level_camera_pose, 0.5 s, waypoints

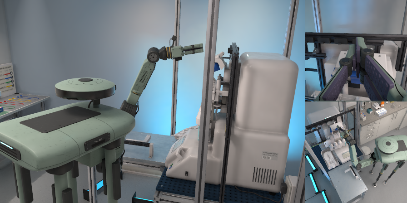R 248 118 1409, 98 -17 -9, -9 0 -100, 0. Base. Camera 785, 0 28 96, 100 -2 0
R562530602598483491491500400000 B500500500

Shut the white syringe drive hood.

R571536600
